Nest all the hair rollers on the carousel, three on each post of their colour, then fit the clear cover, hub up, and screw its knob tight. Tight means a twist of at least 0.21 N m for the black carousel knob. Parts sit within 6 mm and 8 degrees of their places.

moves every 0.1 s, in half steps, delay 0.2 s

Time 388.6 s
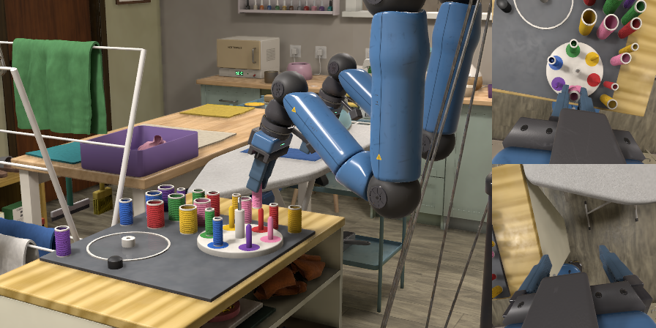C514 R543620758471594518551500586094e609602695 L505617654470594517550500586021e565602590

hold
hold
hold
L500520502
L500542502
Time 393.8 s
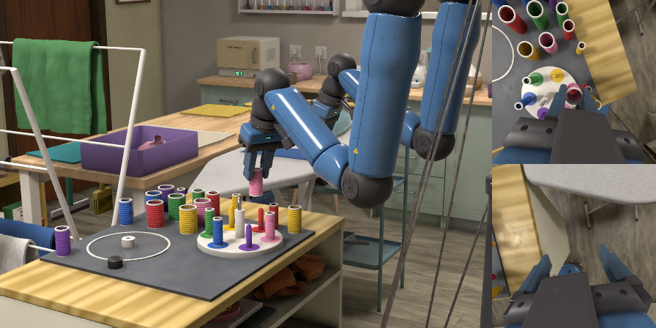C514 R543620758470594518551500586094e609602695 L504616675486594532591500541030e554601604

L523504429500520498500
L517508451498510500500
L510510472498504500500
L504506487
hold
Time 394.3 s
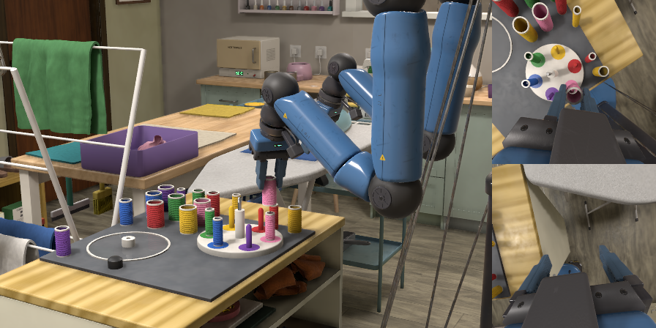C514 R543619757470594518551500586094e609602695 L510617657491594533597500526030e565602591

hold
L498510500
L498520498
L500522498
L500518500
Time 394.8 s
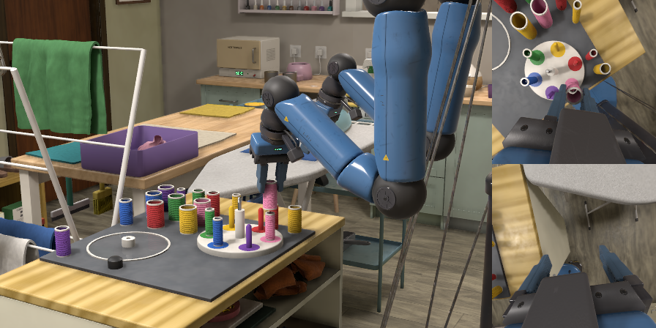C514 R543620758471594518551500586094e609602695 L510619656492594533597500525030e567602589

L500510500
hold
L500500500
hold
L500506500
L502540500
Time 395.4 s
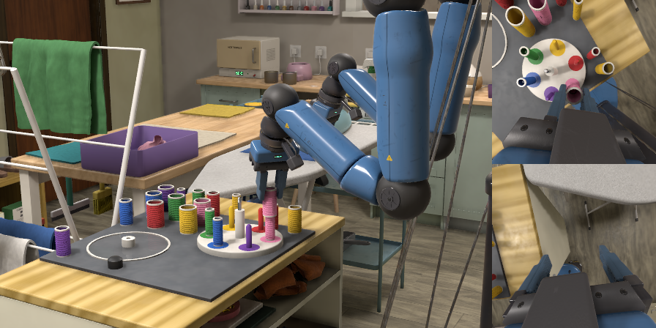C514 R543620758471594518551500586094e609602695 L510623656492594533597500525030e568602588

L502574500
L500566500
L500538500500500502510
L500516500
hold
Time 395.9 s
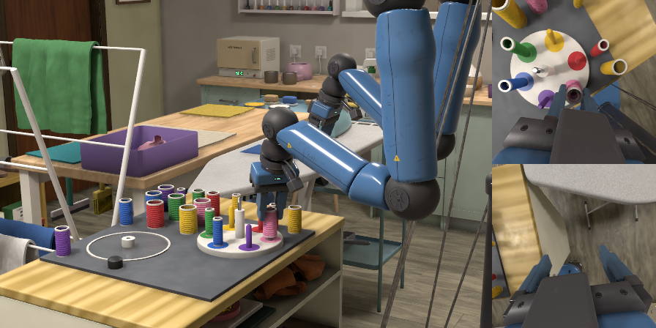C514 R543619758470594518551500586094e609602695 L510635656492594533597500525030e572601585

L500500500
hold
hold
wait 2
L500484500
L500466502
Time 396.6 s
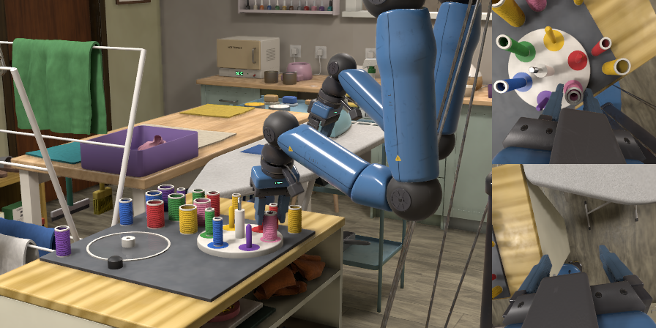C514 R543620758471594518551500586094e609602695 L510637656491594533597500525040e573601584

L502452512500506500500
L504446526500514498500
L507460545500524498500
L508482564500530500490
L509496569500532500500
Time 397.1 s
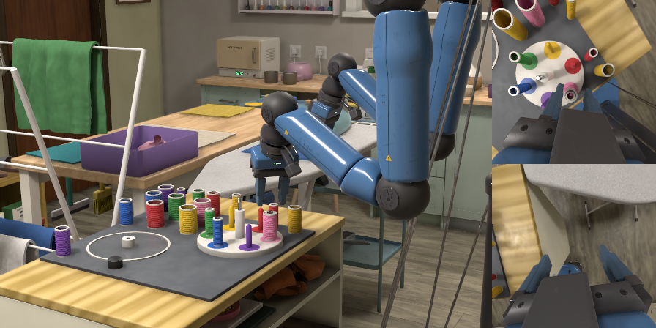C514 R543619758470594518551500586094e609602695 L511626660494594534598500518040e568602588

L509504569500530500500
L510516563500530500500
L508526553502528500500
L506528538502518500500
L503522522500508500500
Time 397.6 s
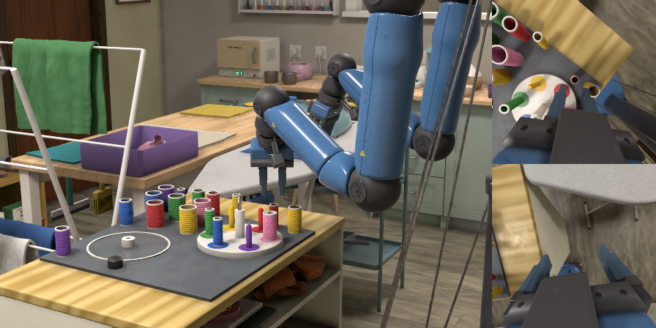C514 R543620758471594518551500586094e609602695 L513627678504594534599500488030e557602600

L502512510
hold
hold
hold
L500516500
L500534500
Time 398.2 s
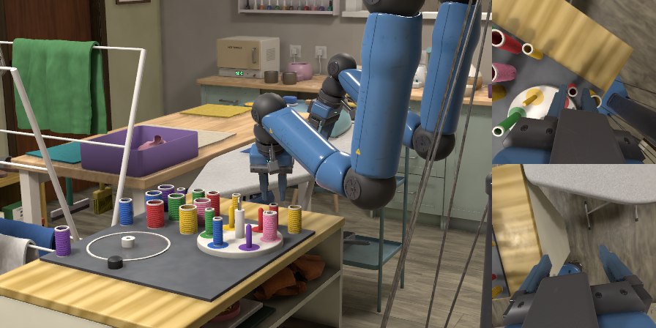C514 R543620758470594518551500586094e609602695 L514631683506594533598500482030e556602602

L500538498
L500530498500500500488
L502520498
L502508500
L500502500
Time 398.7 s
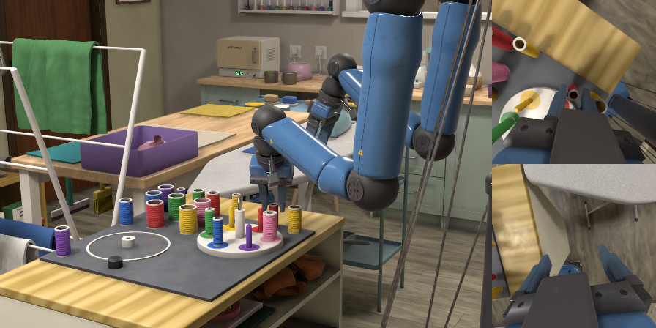C514 R543620758471594518551500586094e609602695 L514639683506594533598500482030e557602601

hold
L500500500
L500498500
L500484500
L500464500
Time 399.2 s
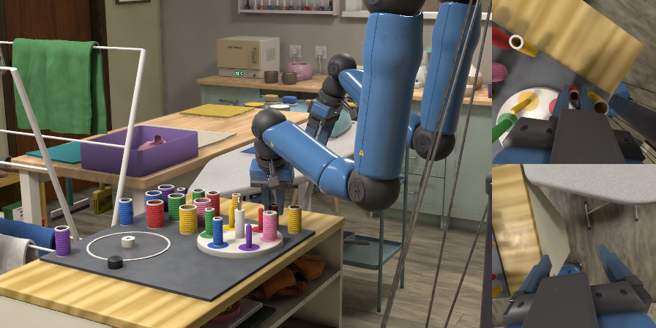C514 R543620758470594518551500586094e609602695 L514640683506594533598500482021e557602600

L497446496502492500500
L493434493500482500500
L488430488500474500500
L485436482500470500500
L477452471500468500500
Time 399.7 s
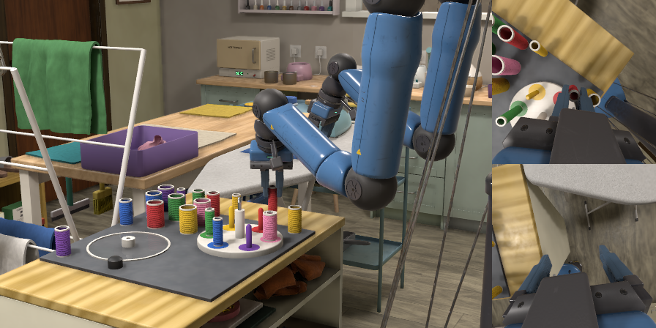C514 R543620758470594518551500586094e609602695 L513627682503594534600500492021e556602602

L470470462500470500500
L474492466500480500500
L482506477500490500500
L492506487
hold
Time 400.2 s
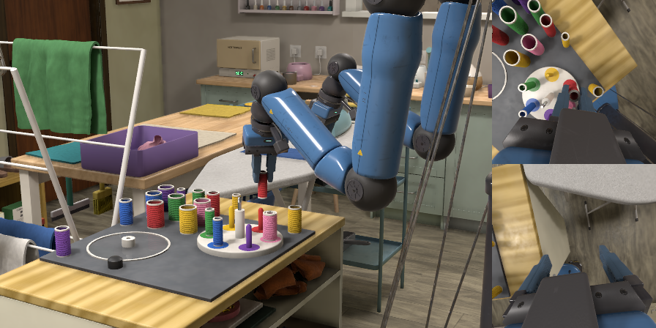C514 R543620758470594518551500586094e609602695 L507618674494594534599500516021e556602601

hold
hold
hold
L500522500
L500544500
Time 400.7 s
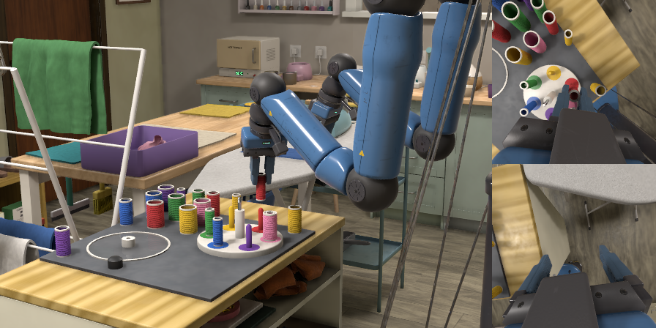C514 R543620758470594518551500586094e609602695 L506619673494594534599500517021e556602600

L500562500
L500572500
L500558500
L502534498500500500510
L502516498
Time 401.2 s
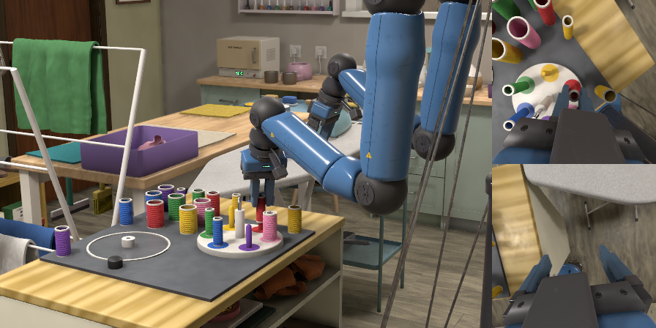C514 R543620758471594518551500586094e609602695 L506634673494594534599500517021e560602596

L500504500
hold
hold
hold
L500482500
L498466502
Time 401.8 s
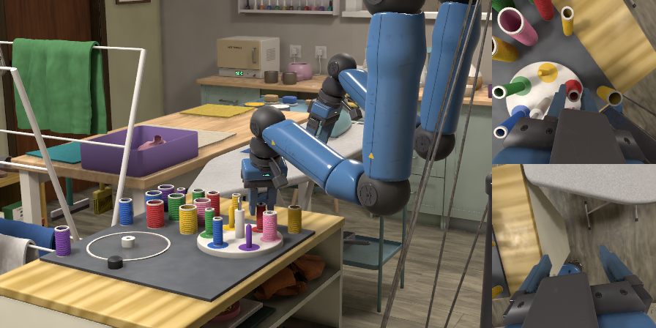C514 R543620758470594518551500586094e609602695 L506637673494594534599500517031e561602595

L494452511
L490446526
L478464552
L466488576
L461500587
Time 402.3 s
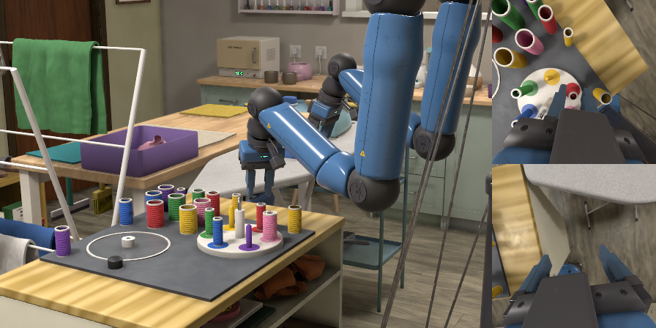C514 R543619757470594518551500586094e609602695 L504626677494594534599500517031e557602600

L461504587
L466514578
L474522563
L482524541
L490520524
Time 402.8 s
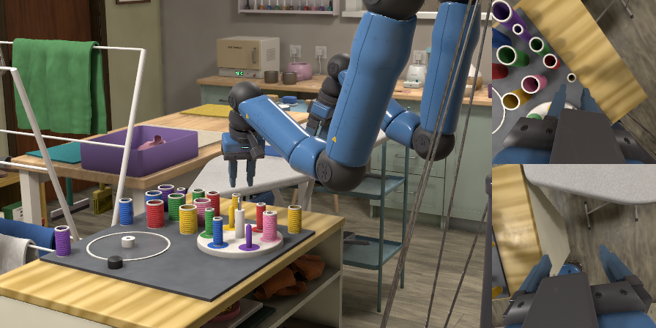C514 R543620758471594518551500586094e609602695 L494628700495594533599500517031e544597618

L496512511
hold
hold
L500518498
L500536498
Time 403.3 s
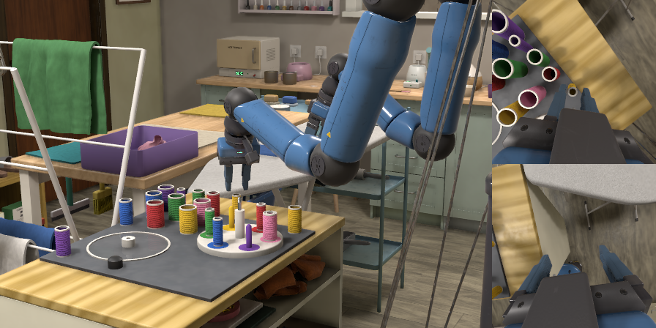C514 R543620758471594518551500586094e609602695 L492631704494594534599500517031e541595622

L500538498
L500530500500500500487
L502520500
L502510500
hold
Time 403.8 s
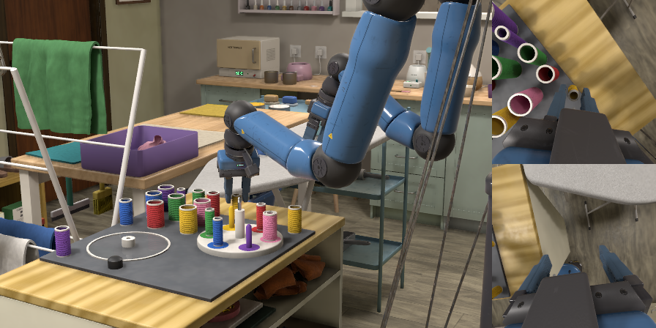C514 R543620758471594518551500586094e609602695 L492639704494594534599500517031e542596621

hold
hold
L500496500
L500480500
L500458498
L497434482
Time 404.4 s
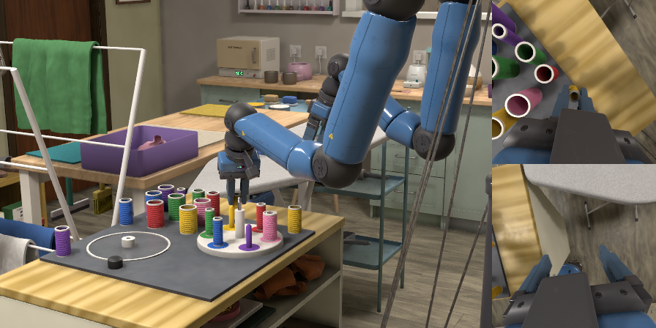C514 R543620758471594518551500586094e609602695 L492640704494594534599500517021e542596621

L496418464
L495420440
L492434422
L490464412
L492490412
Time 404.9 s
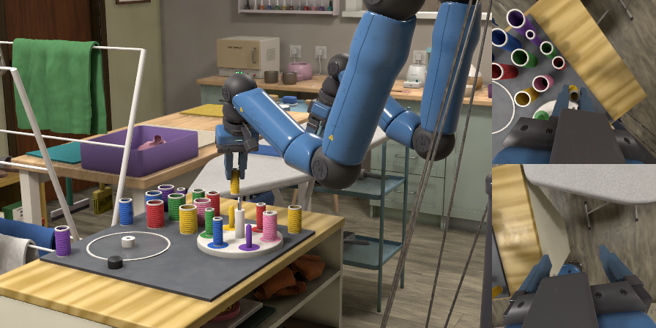C514 R543620758470594518551500586094e609602695 L491622697494594534599500517021e542596619

L494506434
L496510460
L499508482
hold
L500500500
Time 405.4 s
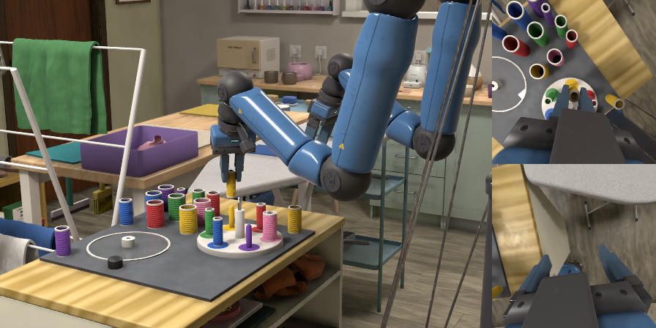C514 R543619757470594518551500586094e609602695 L489619677494594534599500517021e545599609

hold
L500502498
L500520498
L502544500
L502564500
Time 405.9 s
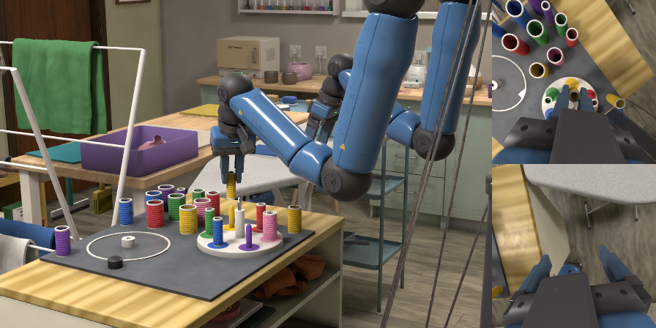C514 R543620758471594518551500586094e609602695 L489620677494594534599500517021e545599609

L500574500
L500558500
L500534498500500500510
L500514498
hold
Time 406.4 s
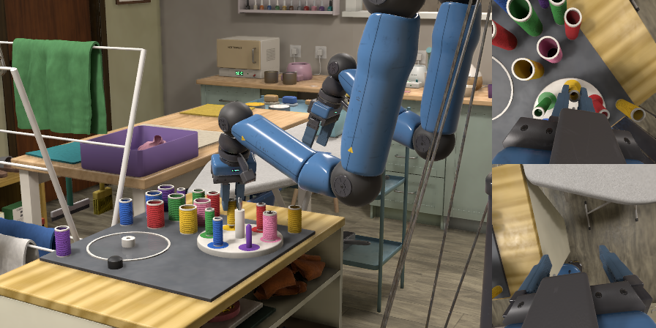C514 R543620758471594518551500586094e609602695 L489636677495594534599500517021e549601605

hold
hold
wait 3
L500484500
L499466504
L493456521500502500500
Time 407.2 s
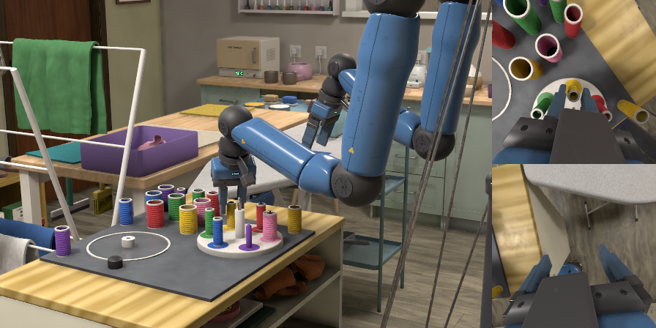C514 R543620758471594518551500586094e609602695 L489637677495594534599500517031e550601605

L486454541500504500519
L469470558500506500500
L452492566500508500500
L443510552500508500500
L440518530500508500500
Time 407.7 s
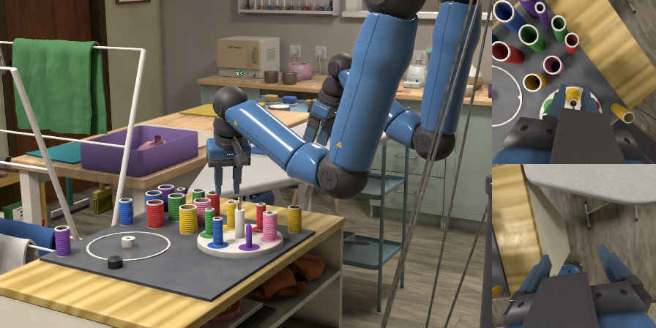C514 R543619758470594518551500586094e609602695 L485627685495594534599500514031e542598613

L453520511
L470516503
L488508500
hold
hold
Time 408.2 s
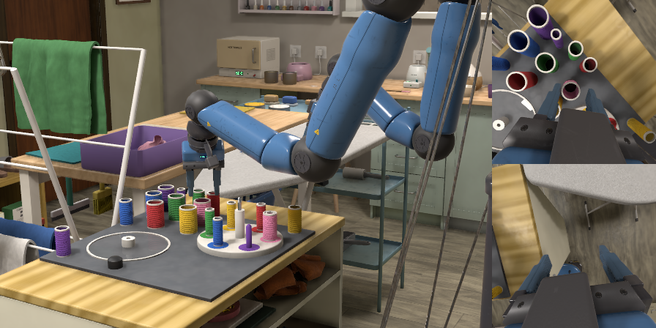C514 R543620758471594518551500586094e609602695 L472631693498594534600499508050e532593621

L500500500
L500504500
L500518498
L500532498
L500536500
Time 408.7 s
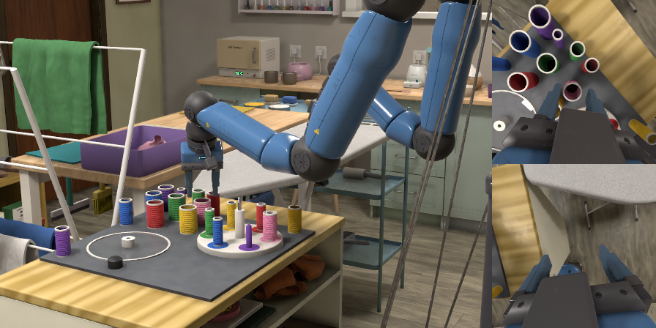C514 R543620758470594518551500586094e609602695 L472632693497594534600500509050e532593621

L500532500500500500488
L500520500
L500508500
hold
hold
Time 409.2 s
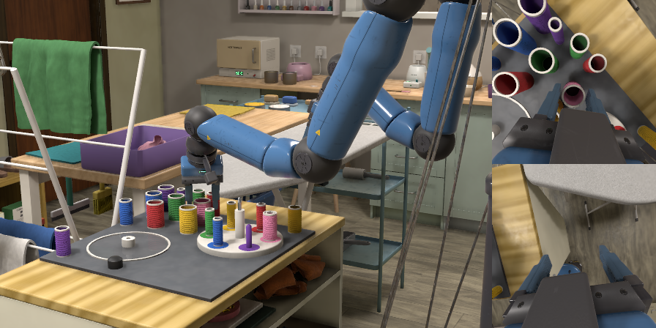C514 R543620758471594518551500586094e609602695 L472640693497594534600500508050e532593620

hold
L502498498
L502484498
L502464498
L511444490500498502500
L523430478500494500500
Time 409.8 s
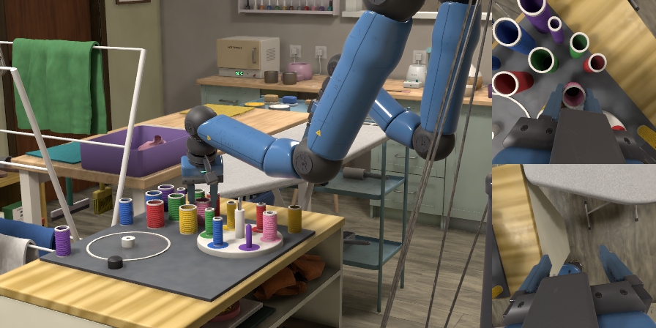C514 R543620758471594518551500586094e609602695 L472639693497594534600500509041e533593620

L537426466500486500500
L546428456500480500500
L556440447500478498500
L562450442500478498500
L565466437500478500500
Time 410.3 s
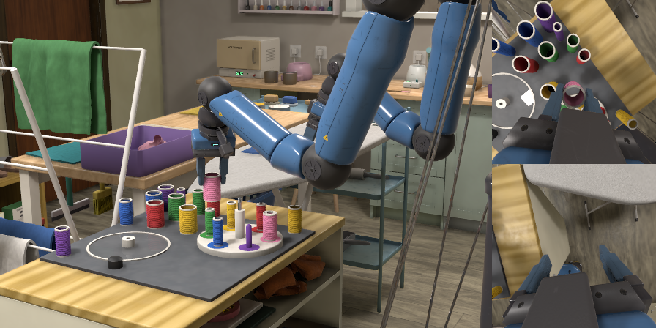C514 R543620758471594518551500586094e609602695 L479621686493594534598501518041e538596616

L569480434500478500500
L572492432500476498500
L573502434500478498500
L565512439500482500500
L555520449500486500500
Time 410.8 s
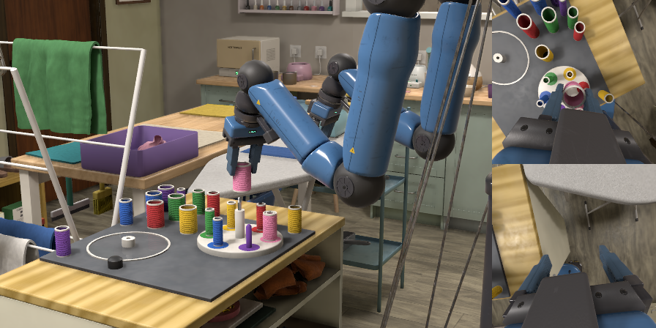C514 R543620758471594518551500586094e609602695 L497612668486594532592500539041e553601603

L537524466500492498500
L520522483
L507514493
hold
hold
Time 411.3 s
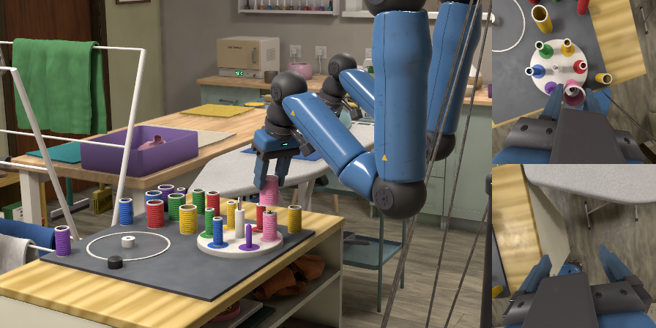C514 R543619757470594518551500586094e609602695 L510617656483594530587500549041e567602589

L500500500
L500502500
L500510500
L500518500
L500520500
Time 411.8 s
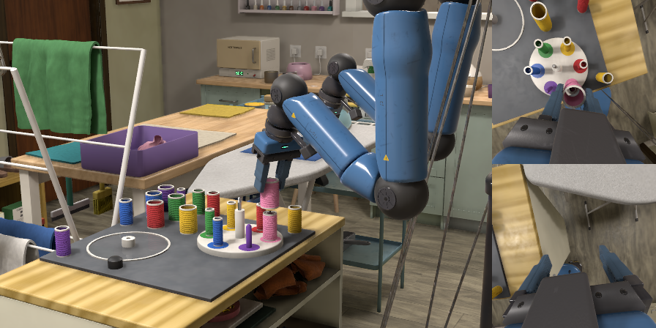C514 R543620758470594518551500586094e609602695 L510618656483594530587500549041e568602588

L500518500
L500510500
hold
hold
L502542500
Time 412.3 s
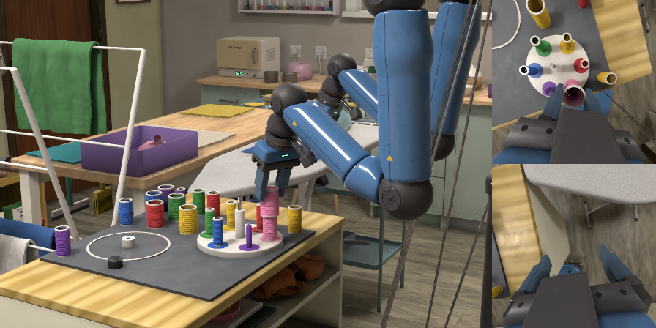C514 R543620758471594518551500586094e609602695 L510622656484594530587500549041e569602586

L502578500
L502568498
L500538498500498500509
L500516500
hold
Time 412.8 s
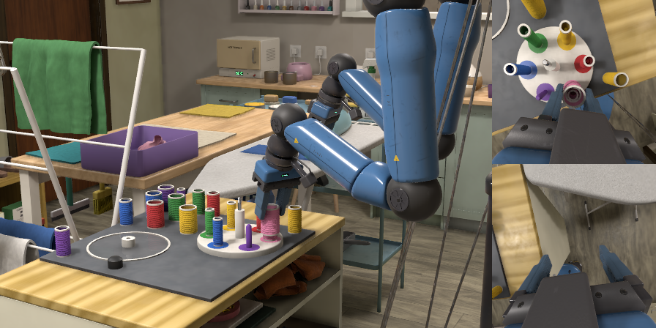C514 R543620758471594518551500586094e609602695 L510633656484594530587499549041e573601583

L500500500
hold
hold
L500484500
L500466500
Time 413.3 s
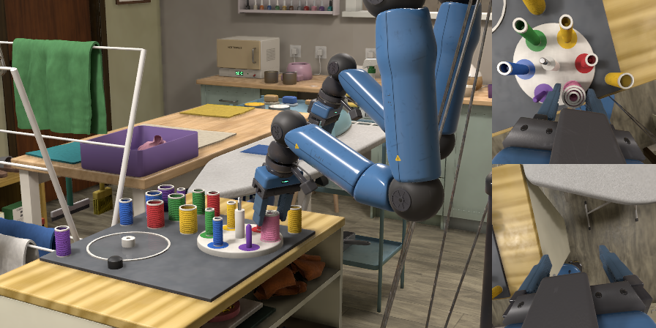C514 R543620758470594518551500586094e609602695 L510637656483594530587500550050e573601582

L503452506500494500500
L508446513500486500500
L521464531500476500500
L534488549500470500491
L541500556500470500500
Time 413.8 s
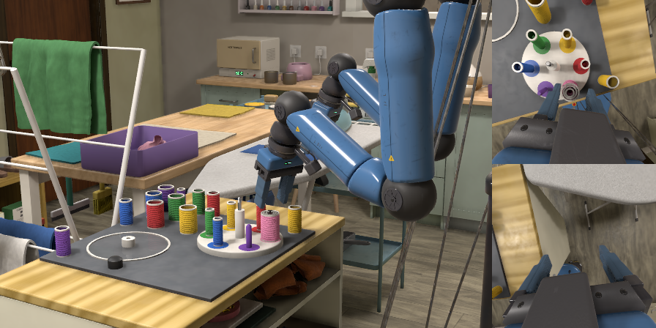C514 R543620758471594518551500586094e609602695 L511626658481594529583500556050e570602584

L543504556500470500500
L538514551500470500500
L534524545502472500500
L523524533502482500500
L513520518500492498500
